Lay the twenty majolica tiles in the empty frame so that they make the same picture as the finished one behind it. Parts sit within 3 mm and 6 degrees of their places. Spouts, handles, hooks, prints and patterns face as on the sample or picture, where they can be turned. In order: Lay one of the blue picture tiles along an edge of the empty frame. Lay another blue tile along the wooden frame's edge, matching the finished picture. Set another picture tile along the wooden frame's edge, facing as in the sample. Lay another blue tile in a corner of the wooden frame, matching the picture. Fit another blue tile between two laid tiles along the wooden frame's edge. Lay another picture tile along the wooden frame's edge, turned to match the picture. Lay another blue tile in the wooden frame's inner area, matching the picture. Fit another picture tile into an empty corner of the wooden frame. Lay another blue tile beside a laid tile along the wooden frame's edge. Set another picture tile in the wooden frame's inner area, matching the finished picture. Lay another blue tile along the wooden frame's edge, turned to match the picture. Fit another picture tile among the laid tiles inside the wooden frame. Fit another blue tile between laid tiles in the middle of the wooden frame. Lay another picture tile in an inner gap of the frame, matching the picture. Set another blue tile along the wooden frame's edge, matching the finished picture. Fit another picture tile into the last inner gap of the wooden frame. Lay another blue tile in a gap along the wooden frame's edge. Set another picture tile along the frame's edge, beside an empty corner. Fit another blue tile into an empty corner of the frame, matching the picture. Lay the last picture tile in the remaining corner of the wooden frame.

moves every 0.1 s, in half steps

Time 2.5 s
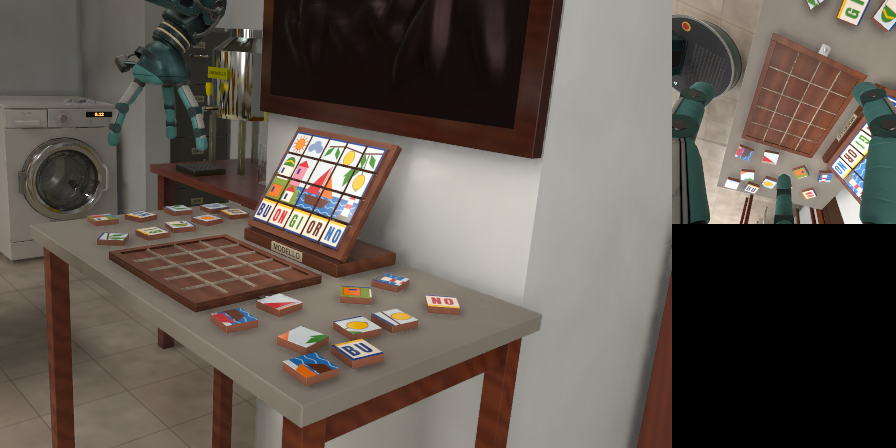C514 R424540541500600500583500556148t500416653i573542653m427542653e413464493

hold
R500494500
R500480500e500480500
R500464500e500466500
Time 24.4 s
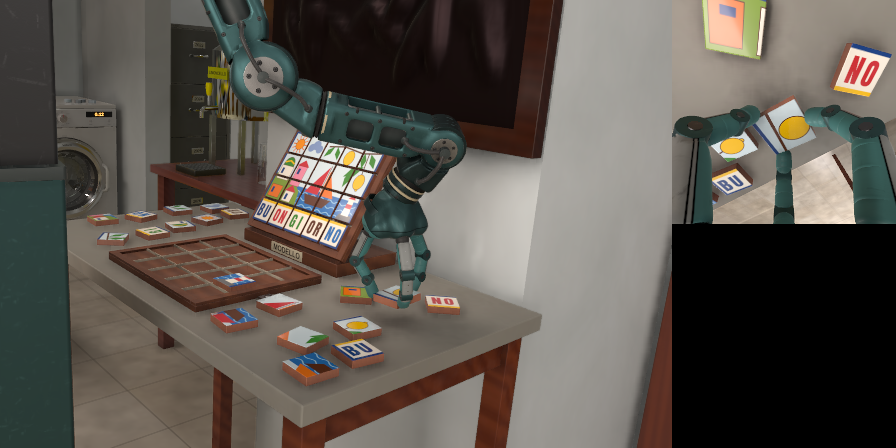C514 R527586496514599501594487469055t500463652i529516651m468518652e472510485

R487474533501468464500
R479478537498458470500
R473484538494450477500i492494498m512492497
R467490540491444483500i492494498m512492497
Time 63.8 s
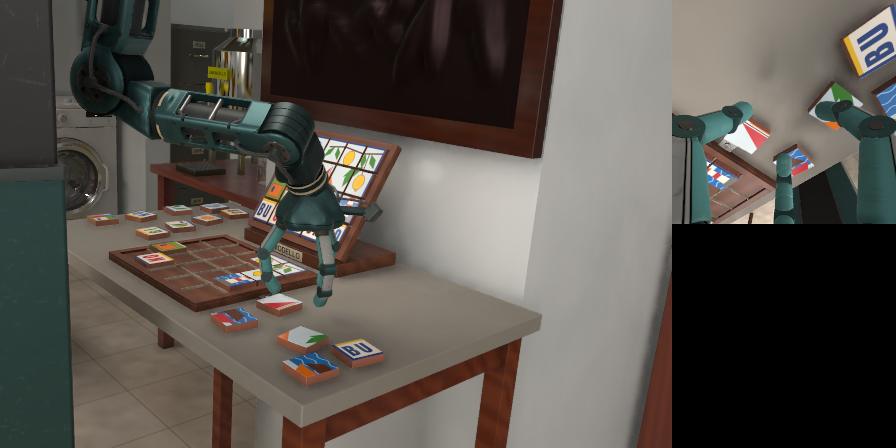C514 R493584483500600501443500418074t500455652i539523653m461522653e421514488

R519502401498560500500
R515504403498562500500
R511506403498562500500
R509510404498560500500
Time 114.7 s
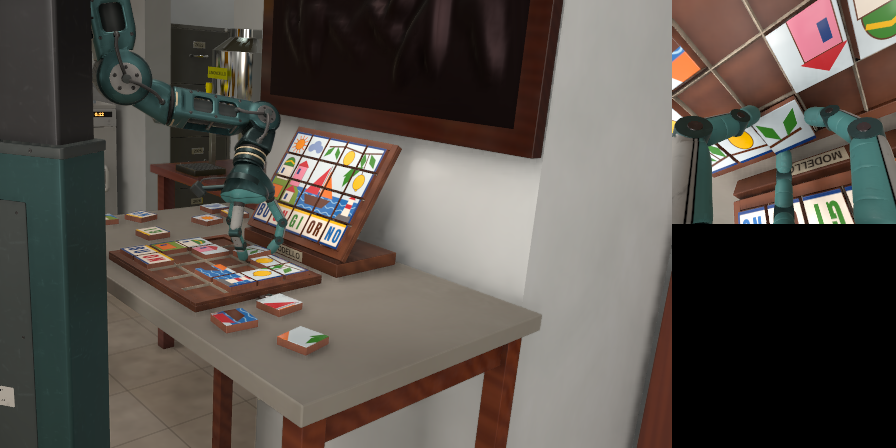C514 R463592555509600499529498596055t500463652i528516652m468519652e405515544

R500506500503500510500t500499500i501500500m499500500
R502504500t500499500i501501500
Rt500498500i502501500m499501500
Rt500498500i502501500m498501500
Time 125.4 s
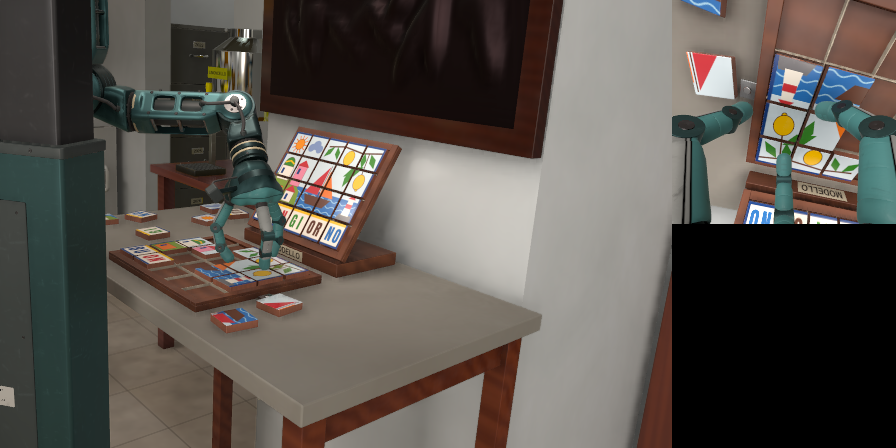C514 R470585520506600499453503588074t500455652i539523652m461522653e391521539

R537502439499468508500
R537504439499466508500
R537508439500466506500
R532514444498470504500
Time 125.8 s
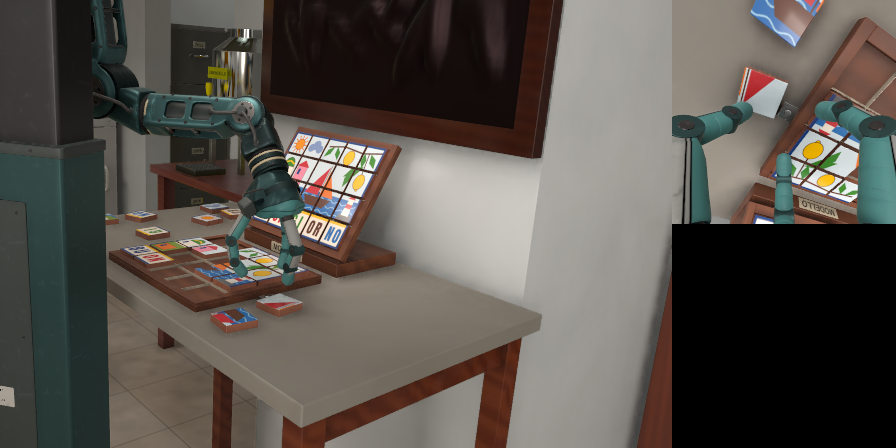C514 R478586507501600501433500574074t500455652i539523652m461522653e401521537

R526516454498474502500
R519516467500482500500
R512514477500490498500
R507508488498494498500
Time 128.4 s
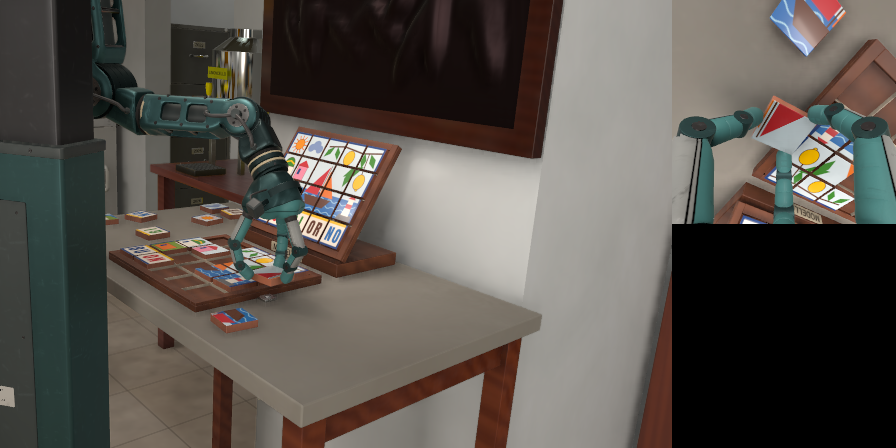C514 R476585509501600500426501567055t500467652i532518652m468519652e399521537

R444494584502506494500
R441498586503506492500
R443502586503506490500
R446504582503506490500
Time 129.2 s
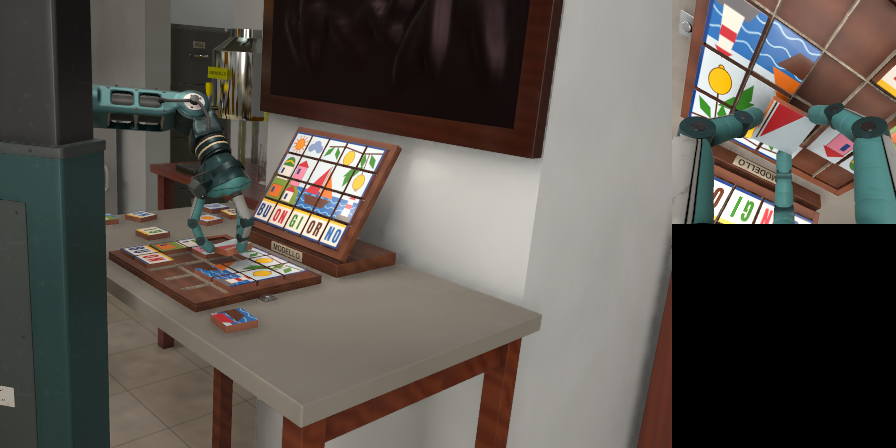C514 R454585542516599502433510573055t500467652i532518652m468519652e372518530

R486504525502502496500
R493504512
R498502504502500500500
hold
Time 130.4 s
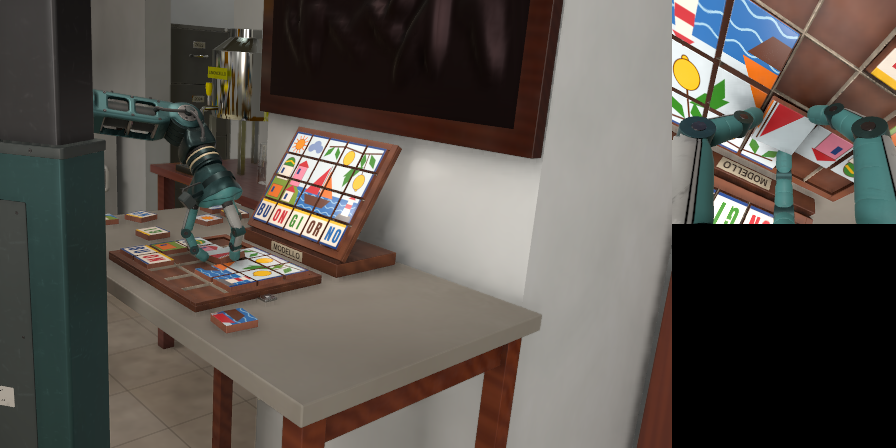C514 R451591545518598503434510575055t500467652i532518652m468519652e373518528

Rt500499500i501500500m499500500
Rt500499500i501501500
Rt500498500i502501500m499501500
Rt500498500i502501500m498501500
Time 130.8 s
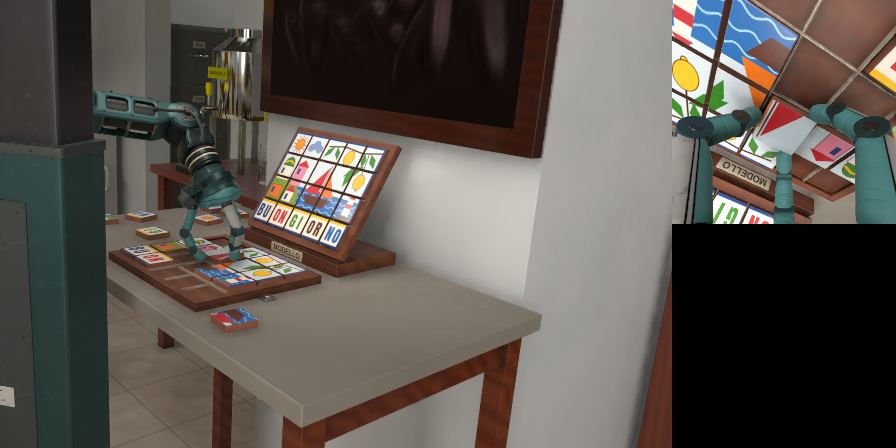C514 R451591545518598503434510574060t500465652i534520652m466520653e372518527

Rt500494500i504503500m496502500
Rt500494501i503502501m496502500
Rt500495501
Rm499500500
Ri502501500m501500500
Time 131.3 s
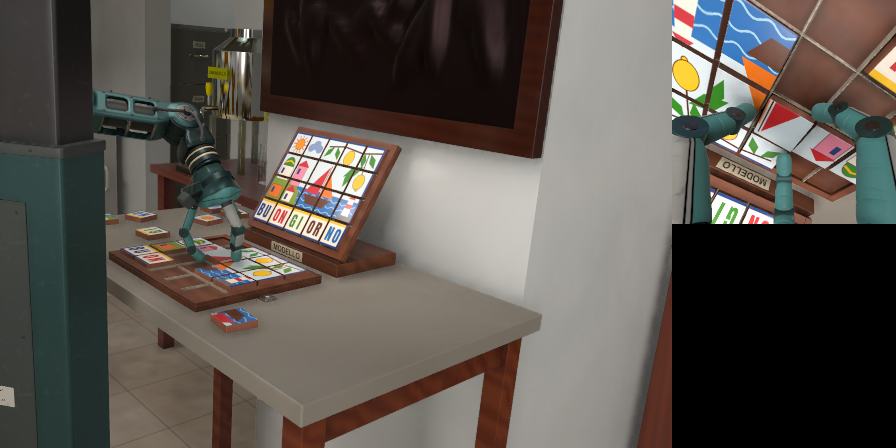C514 R451591545518598503434510574068t500458653i536521652m462522653e372518527

Rt500499500
hold
Ri503502500
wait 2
R500478502
R500460502i503502501
R500470500i500500501
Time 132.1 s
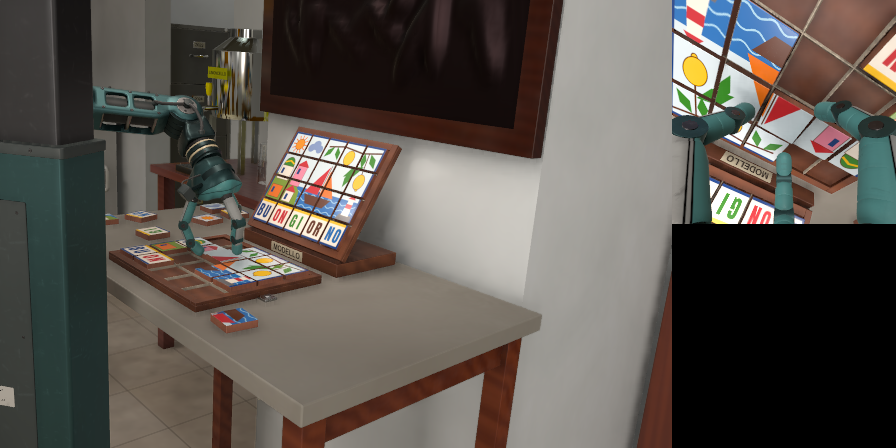C514 R451586546518598503434510574070t500457653i539522652m463522653e372518527

Ri499499500
hold
hold
R500504500
R500508500
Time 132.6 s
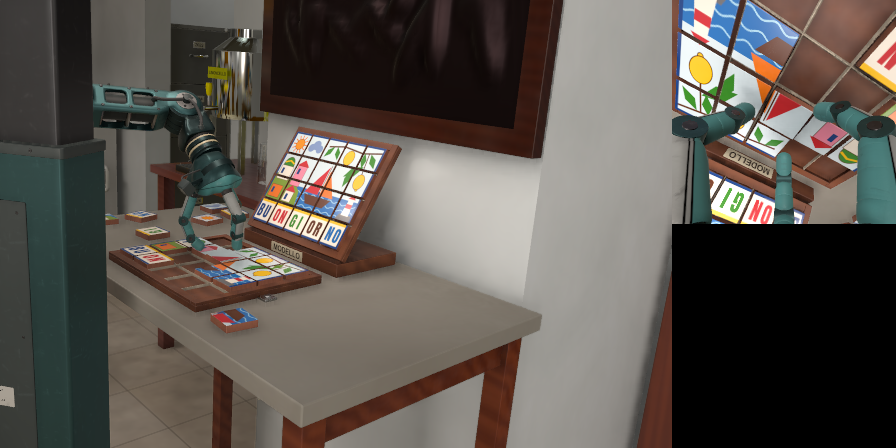C514 R451585545518598503434510574070t500457653i538522653m463522653e371518527

R502506500499504508500
R504502500499508516500
R508500501497514520500
R508500501496520522500
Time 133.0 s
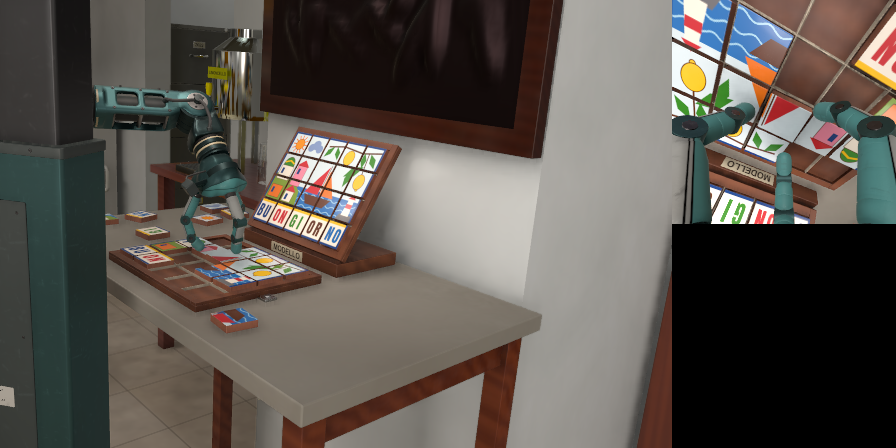C514 R451586545509600501438504578070t500457653i538522652m463522653e377519530

R506500500499518518500
R504500500499514510500
hold
R498498500500502500500
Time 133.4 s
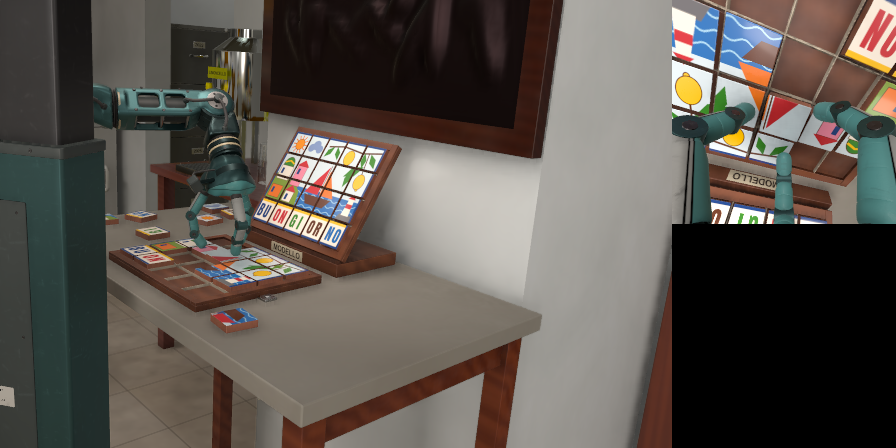C514 R452586545500600500446500584070t500457653i538522652m463522653e383521534

hold
Rt500506500i495497500m505497500
Rt500511500i490494500m510494500
Rt500512500i490494500m511494500
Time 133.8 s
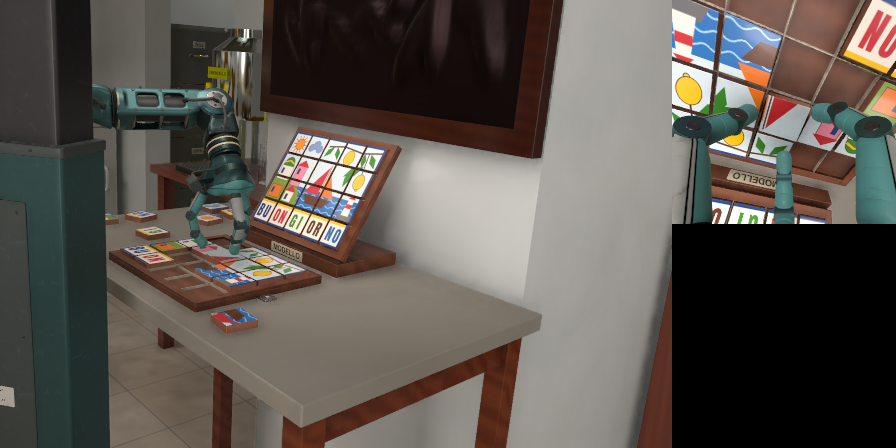C514 R452586545500600500447500585059t500463653i533519653m467519653e383520534

Rt500512500i489494500m511494500
R500500500t500512500i489494500m511494500
Rt500503499i497498499m504498499
Rt500506498i492495497m508495497
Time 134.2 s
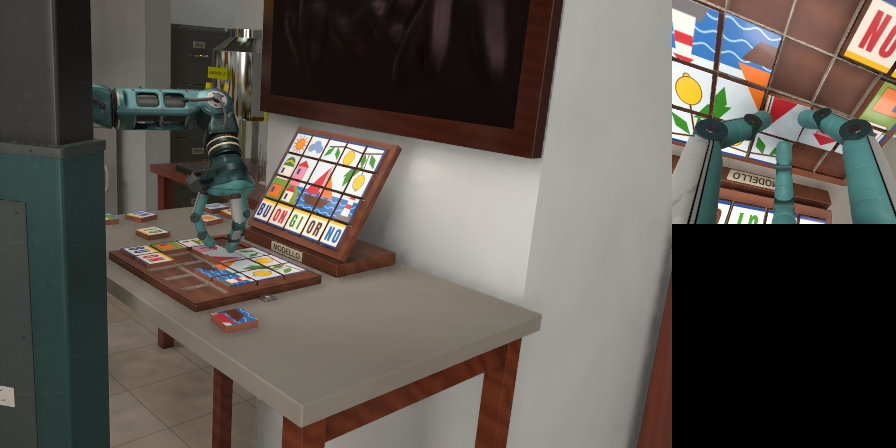C514 R452586545500600500447500585032t500476652i522513652m479512653e383520534

Rt500502500i497498500m503498500
Rt500504499i496498499m504498499
Rt500505498i494496497m507496497
Rt500499500i500500501m500500501
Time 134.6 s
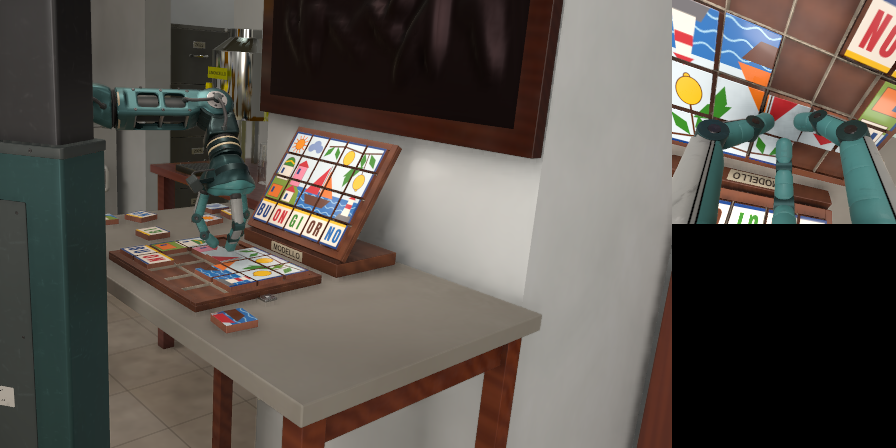C514 R452586545500600500447500584022t500480651i517510650m484509651e383520534

Rt500501500i497499500m503498500
Rt500498502i503502502m496502502
Rt500501500i499499499m501499499
Rt500498501i502501501m497502501
Rt500499501i502501501
hold
R500502500
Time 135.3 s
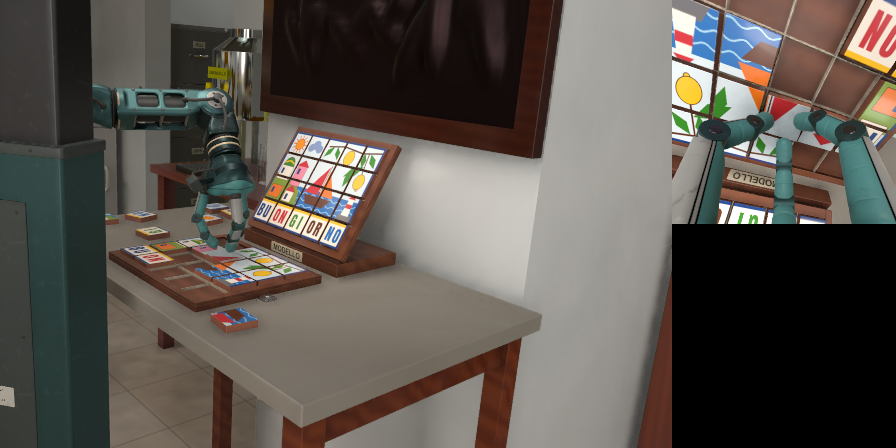C514 R452586545500600500447500584025t500479653i518510652m482510652e383520534

R500506500
R500508500
R500506500
R500506500
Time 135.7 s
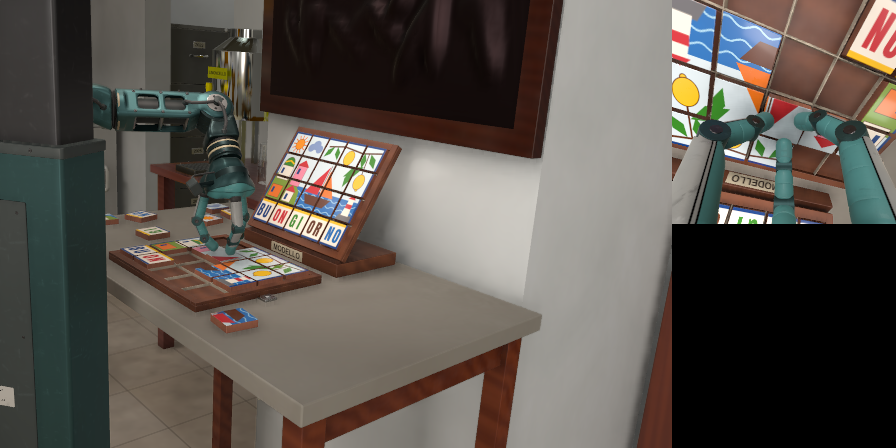C514 R452588545500600500446500584025t500479653i518511652m482510652e383521534

R500506500
R500506500
R500504500
R500504500
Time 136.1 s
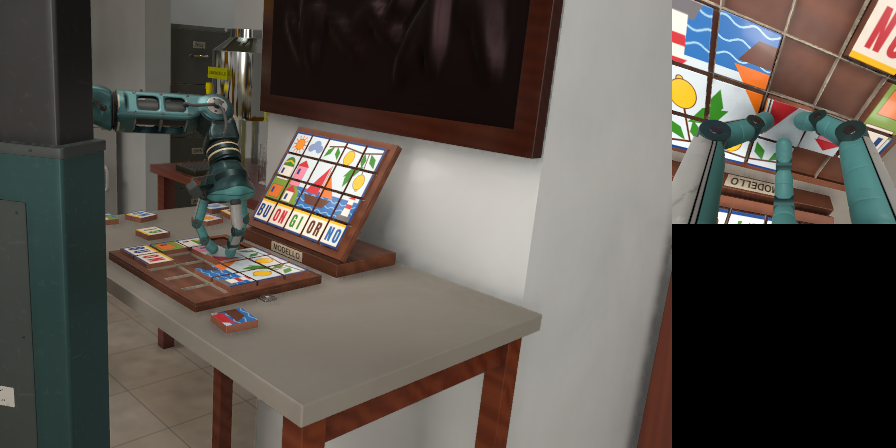C514 R452589545500600500447500585025t500479653i518511652m482510652e383521534

R500506500
R500506500
R500500500
hold
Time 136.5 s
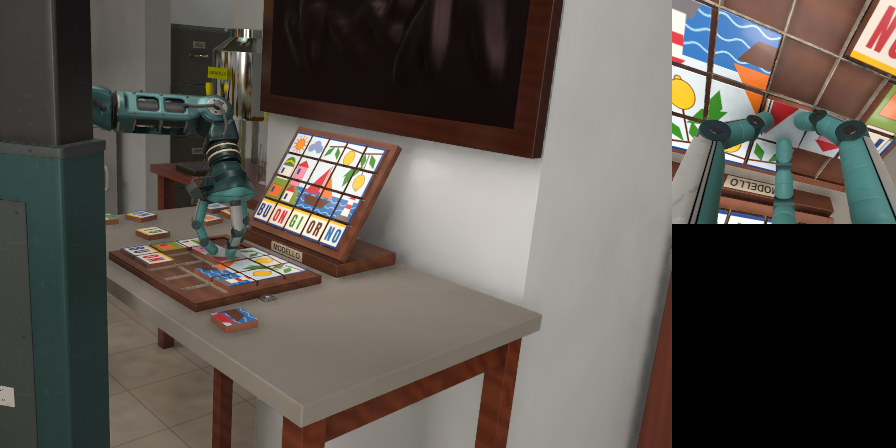C514 R452589545500600500447500585026t500479653i518511652m482510652e383521534

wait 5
R500502500m499501501
R500504500i500500501
R500504500500502500500
R502504500500504500500
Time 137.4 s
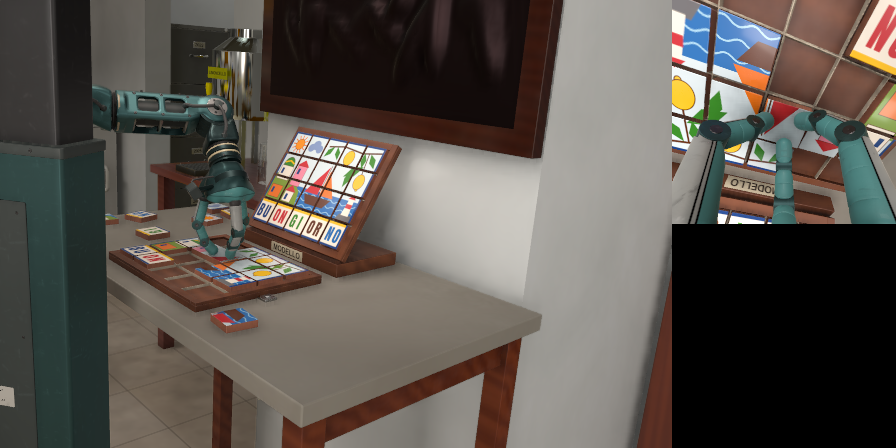C514 R452589545500600500447500585025t500479653i518511653m482510652e383521534

R504504500500506500500
R504502502498506500500
R504500502498504500500
R502500500500504500500
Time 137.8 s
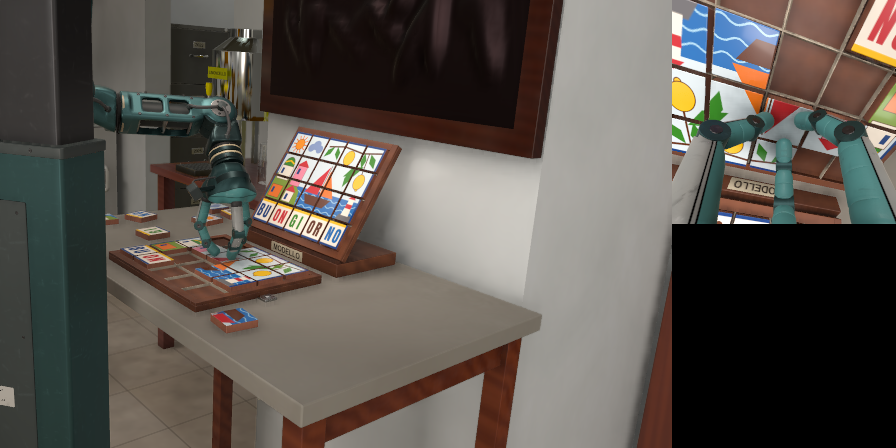C514 R453590546500600500450500587026t500479653i519511653m481511653e385521534

Ri500500499m500500499
hold
hold
hold
R500490500
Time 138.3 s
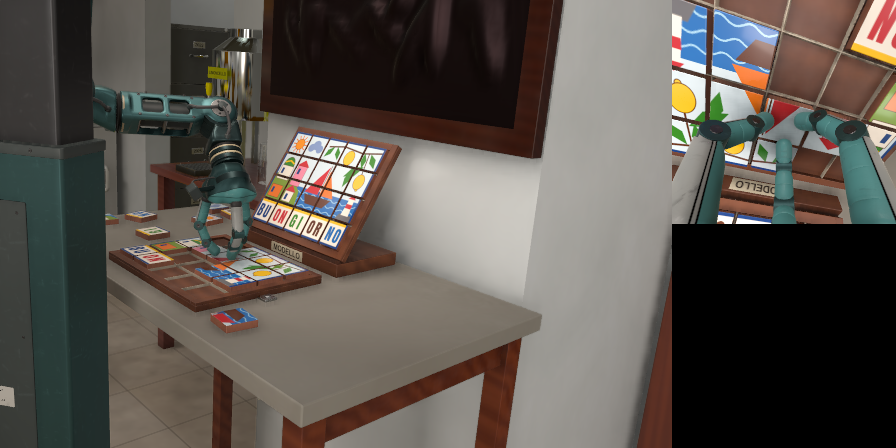C514 R453590546500600500451500587026t500479653i518511652m481511652e385521535

R498480502
R487480511500494500500
R472484524500488500500t500497499i503501500m498501500
R457488541500482500500t500491499i507504500m493504500
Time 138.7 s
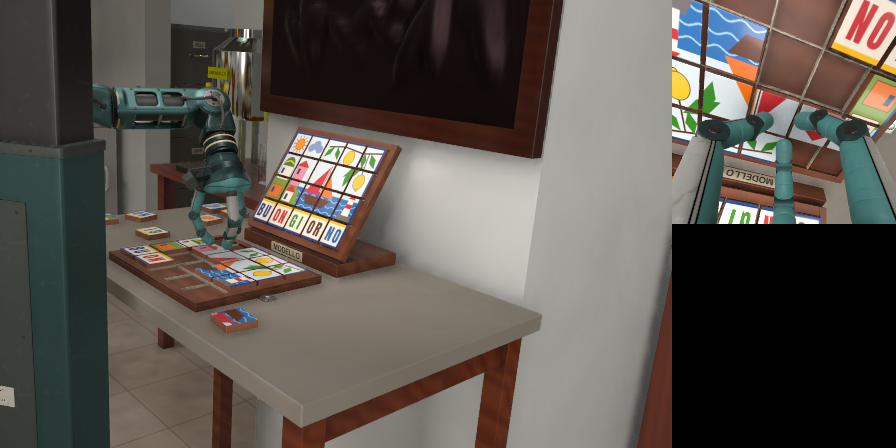C514 R449585549501600500446501584029t500477652i520511652m480511652e383520533

R446490554500476500500t500486500i512507500m488507500
R437494563500472500500t500484500i515508500m485509500
R429498569500470502500t500484500i515509500m485509500
R424498571502468502500
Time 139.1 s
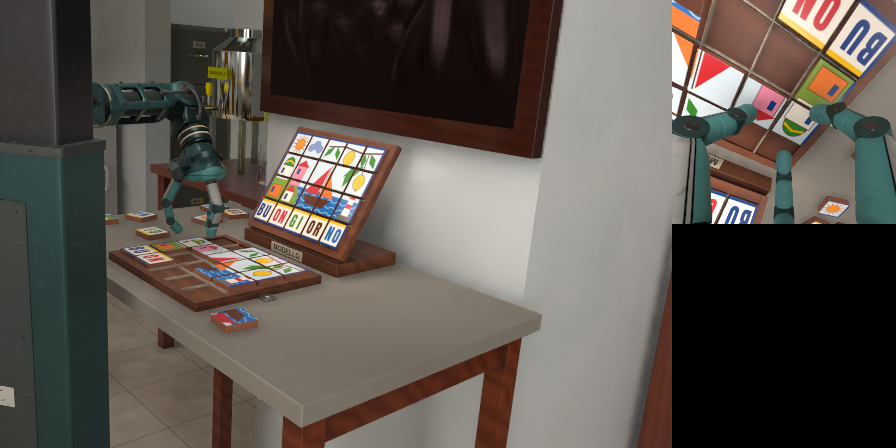C514 R434584564501600499429501570067t500458652i536521652m464521652e382519524

R423500568502466502500
R423500568502466502500
R422500570502466502500
R419502568502466502500
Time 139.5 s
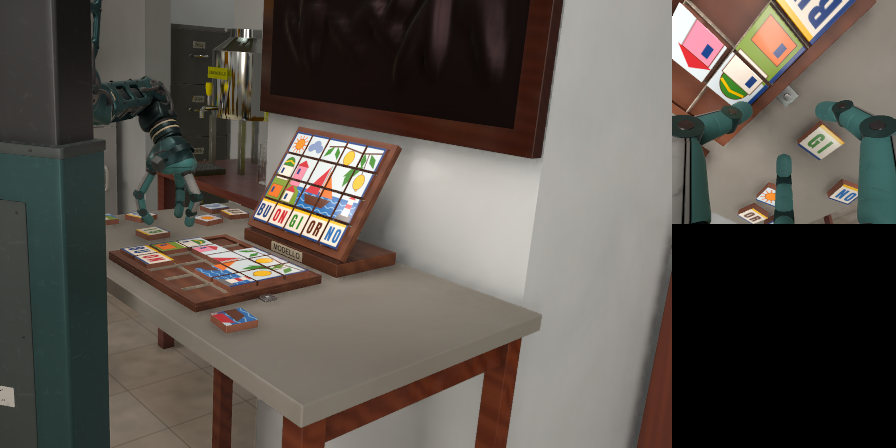C514 R417584578501600499413502550074t500454652i539523652m461523652e390520522

R417502566500464502500
R415500566500462502500
R413500566502462504500
R413502566502462504500
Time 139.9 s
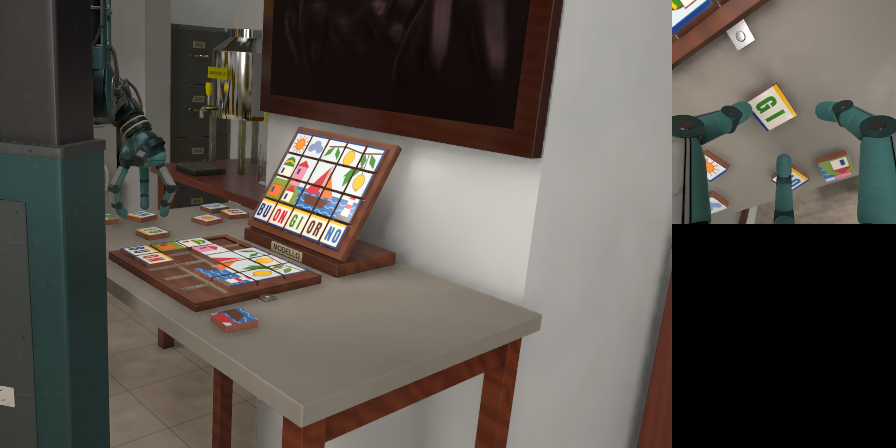C514 R399584592501600500403501523075t500454652i539523652m461523652e395521531

R413502566500462502500
R413504564500462502500
R415508562500464502500
R428514553500470502500
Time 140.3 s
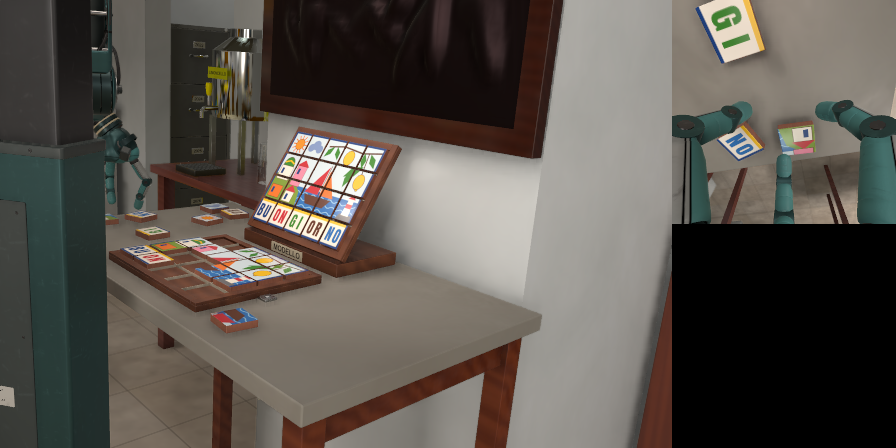C514 R380586606501600499400501495075t500454652i539523652m461523652e391521545

R441518542502474502500
R460518529502482502500
R474514520500488500500
R487508509
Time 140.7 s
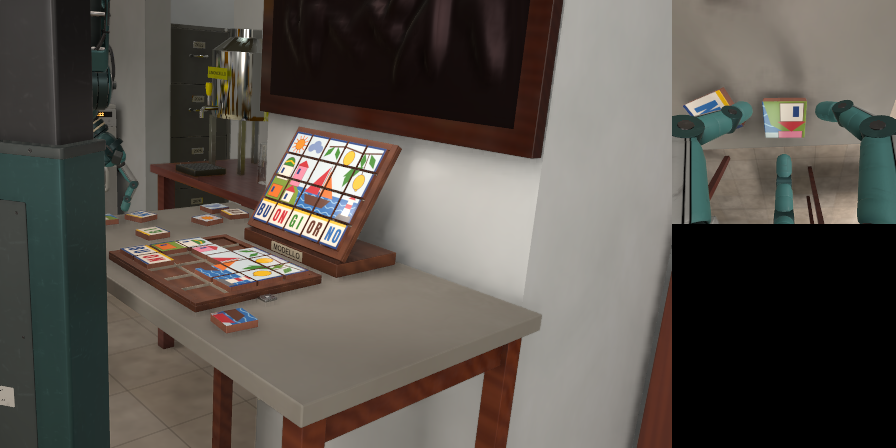C514 R372589612501600500401501483075t500454652i539523652m461523652e386520553

hold
hold
hold
R502518500t500501500i498499500m502499500
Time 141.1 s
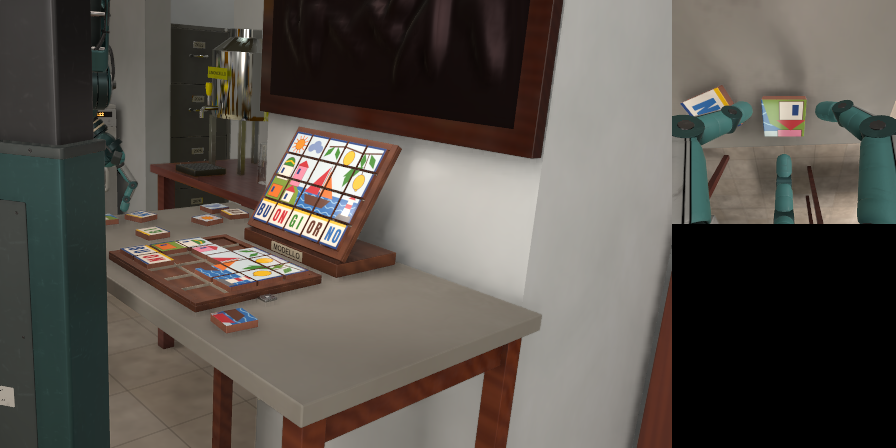C514 R372590612501600500401501483075t500454652i539523652m461523652e386520553

R502534500t500505499i493496499m506496499
R502528500t500504500i496498500m504498500
R500514500t500509501i493496501m507496501
R500506500t500509501i497498501m503498501
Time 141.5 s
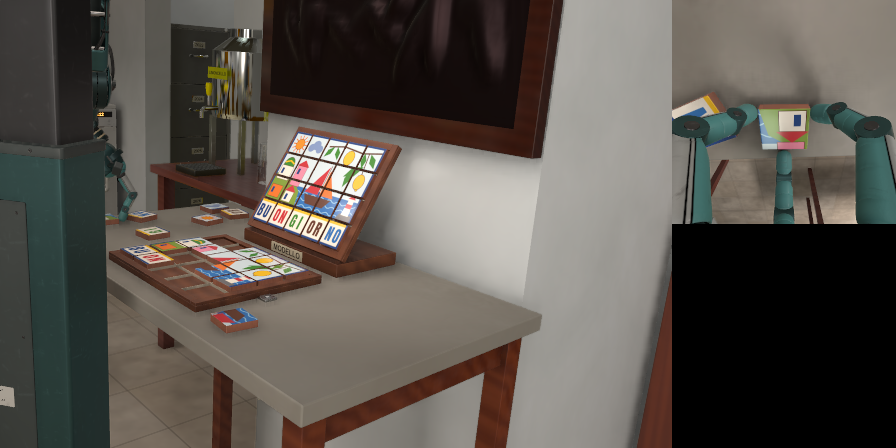C514 R372595612501600500401501483061t500461653i534519653m467519652e385520554

Rt500504500i496498500m504498500
Rt500499500i500500499m504497500
Rt500504499i494496499m505497499
Rt500510497i489494497m509495497
Rt500513497i486492496m511494496
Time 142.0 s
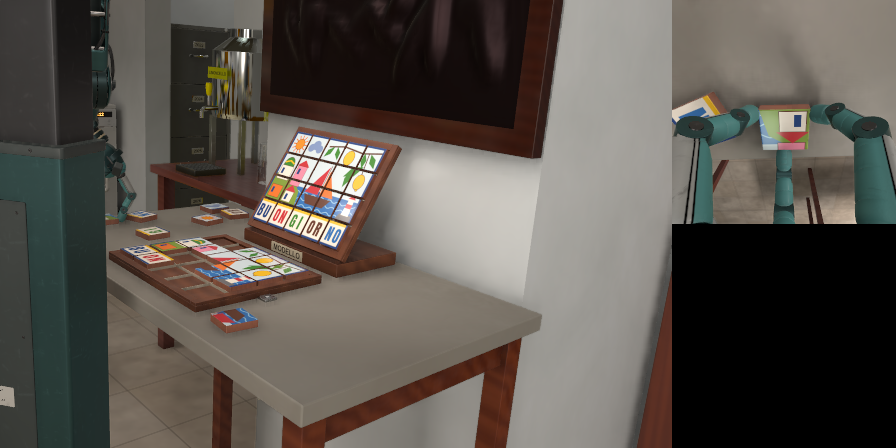C514 R372595612501600500401501483056t500463653i533519652m471517652e385520554

R500496500i486492496
R500482500t500511497
R502466498500502500500
R513464489500510500500
